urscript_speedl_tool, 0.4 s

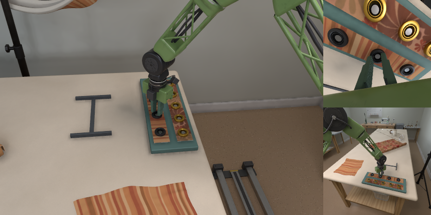R 10 749 902, 0 100 0, 77 0 -64, 22. Base. Camera 784, 2 62 78, 100 -4 0

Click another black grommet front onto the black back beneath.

speedl(in_tool([-0.002, 0.002, 0.051, 0.00, 0.00, 0.00]), a=5)
rq_move(202)
set_base([0.000, 0.000, 0.000])
